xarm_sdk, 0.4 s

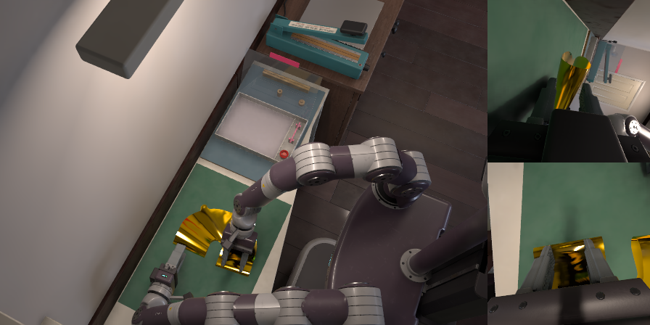R 405 173 25, -7 60 -80, 99 10 -1, 45. L 564 212 34, 9 -96 -28, 4 -28 96, 37. Base. Camera 249 422 1419, 18 -37 -91, -91 -42 0
right.set_servo_cartesian([405.5, 172.6, 24.6, -179.5, -37.1, 95.6])
right.set_gripper_position(408)
left.set_servo_cartesian([564.0, 212.1, 33.5, 106.4, 0.5, 5.4])
left.set_gripper_position(331)
base.move(0.0, 0.0, 0.0)

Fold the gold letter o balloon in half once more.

right.set_servo_cartesian([404.1, 173.4, 17.6, -179.6, -37.1, 95.6])
left.set_servo_cartesian([565.2, 199.8, 33.1, 106.4, 0.5, 5.4])
base.move(0.1, 0.2, 0.0)
